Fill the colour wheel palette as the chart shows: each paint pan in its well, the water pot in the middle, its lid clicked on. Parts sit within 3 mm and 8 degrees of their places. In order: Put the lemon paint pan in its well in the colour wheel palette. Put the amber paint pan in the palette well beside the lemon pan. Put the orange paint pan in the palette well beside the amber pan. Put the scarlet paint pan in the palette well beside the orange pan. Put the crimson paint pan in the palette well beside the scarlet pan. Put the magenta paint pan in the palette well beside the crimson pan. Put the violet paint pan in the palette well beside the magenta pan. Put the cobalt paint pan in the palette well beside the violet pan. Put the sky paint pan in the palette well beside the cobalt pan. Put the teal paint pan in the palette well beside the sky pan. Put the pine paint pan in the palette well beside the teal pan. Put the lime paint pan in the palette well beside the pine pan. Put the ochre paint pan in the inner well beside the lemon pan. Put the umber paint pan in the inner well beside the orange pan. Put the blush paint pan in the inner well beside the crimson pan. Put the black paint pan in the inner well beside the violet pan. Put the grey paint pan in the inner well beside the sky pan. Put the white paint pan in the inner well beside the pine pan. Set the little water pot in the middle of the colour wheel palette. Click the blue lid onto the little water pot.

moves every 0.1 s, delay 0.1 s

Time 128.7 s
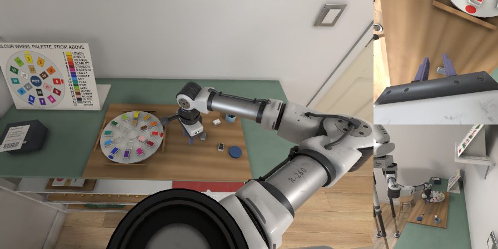C553 R503652345500600500450500586033e574575295 E493553

R536500497500479500500
R537500497500479500500e513491471
R536500496500479499500
R536502496501479499500
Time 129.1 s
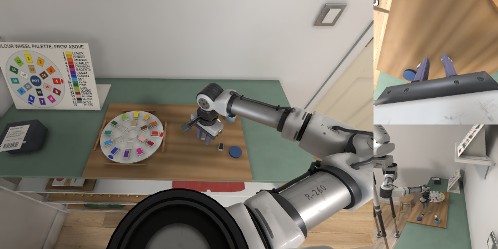C553 R518651344500600500426500568033e580573283 E493553

R535504496500479500500
R532509497500479500500
R526512498500479500500e504500486
R516513499500480500500
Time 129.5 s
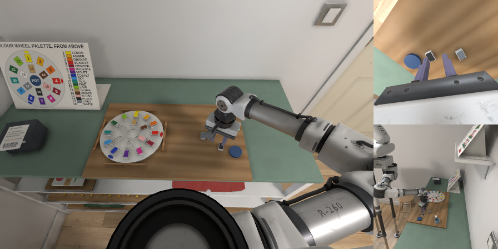C553 R531653343500600500410500544033e584572273 E493553

R508511500500482499500
R502508500500488499500
hold
R500500500
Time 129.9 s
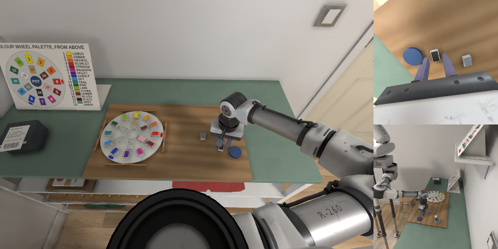C553 R534658342500600499403500523033e584573271 E493553

hold
hold
hold
R500505500500501501500
R500510499
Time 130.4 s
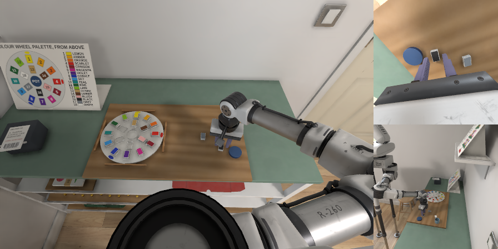C553 R534658342500600500403500523033e584573271 E493553

R500512499500501500500
R500509500
hold
hold
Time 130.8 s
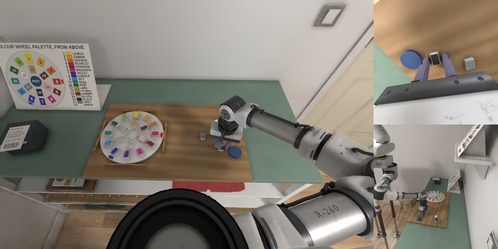C553 R534662342500600500403500525033e584576271 E493553

R500500500
R500500500500500500467
hold
hold
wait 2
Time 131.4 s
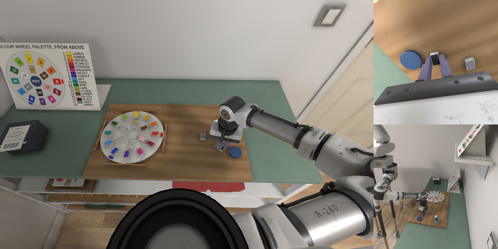C553 R534663342500600500403500525019e584576271 E493553

hold
R500496500
R500490500
R495481500
R485473500
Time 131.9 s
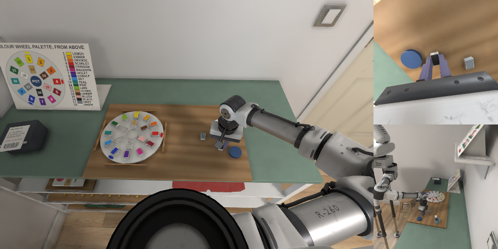C553 R534661342500600500403500525018e584575271 E493553

R472473500500498500500e496485513
R458481500500497500500e491489526
R448490501500497500500e487496536
R443496501500497500500e484501541
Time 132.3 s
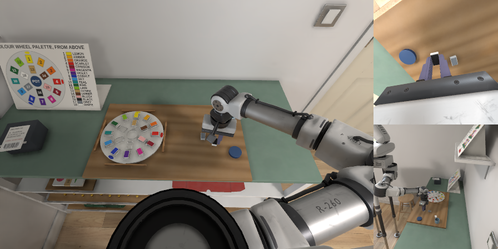C553 R524651342500600500403500523018e583570276 E493553

R444499501500497501500e481505542
R444500501500496501500e477507543
R444500501500496500500e474507544
R444501501500496500500e469506545
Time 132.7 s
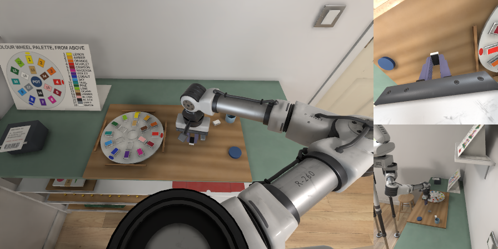C553 R501650343500600500402500518018e575572293 E493553

R444499501500497501500e468504542
R445500501500497501500
R445500501500497500500
R444500501500496500500
